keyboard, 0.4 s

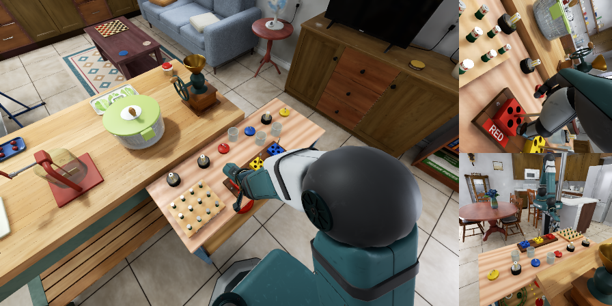R 27 705 343, 22 94 26, -70 -3 71, 39, tips 15 9 125, 15 84 126, 6 43 74. Base. Head 50 57. Camera 805, 0 84 54, 100 0 0

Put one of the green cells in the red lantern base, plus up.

> a29 r13 s12 k8 e12 j10 x23 thumb 0 11 0 index 0 -11 0
